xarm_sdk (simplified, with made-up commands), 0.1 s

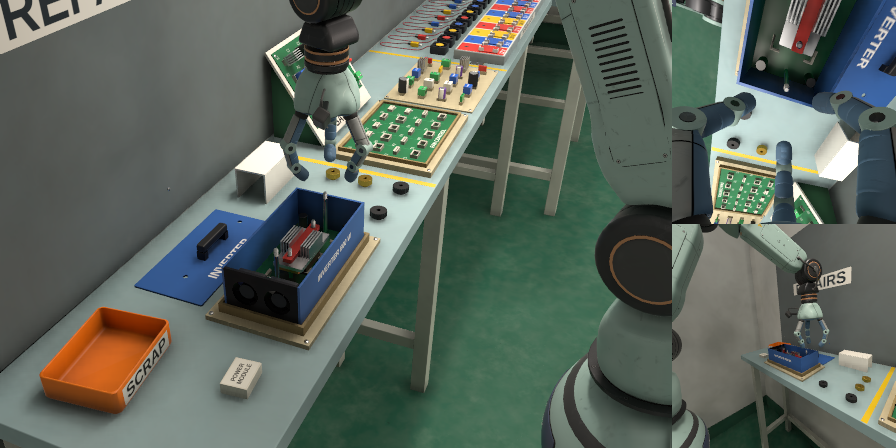R 411 -131 126, 0 -1 -100, 98 -19 0, 60, tips 0 -38 147, 33 19 146, -33 19 147. Base. Camera 48 700 613, 33 -77 -54, -92 -39 0
arm.set_servo_cartesian([410.6, -130.8, 125.8, -179.9, 0.4, 79.0])
arm.set_gripper_position(361)
arm.move_thumb(0.0, -38.1, 146.7)
arm.move_index(33.2, 19.3, 146.5)
arm.move_middle(-33.0, 19.0, 147.1)
base.move(0.0, 0.0, 0.0)

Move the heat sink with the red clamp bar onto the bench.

arm.set_servo_cartesian([409.6, -80.2, 125.3, -179.5, 0.0, 84.5])
arm.set_gripper_position(362)
arm.move_thumb(0.0, -38.2, 146.7)
arm.move_index(33.4, 19.3, 146.9)
arm.move_middle(-33.2, 19.1, 147.1)
base.move(-0.1, 0.1, 0.0)
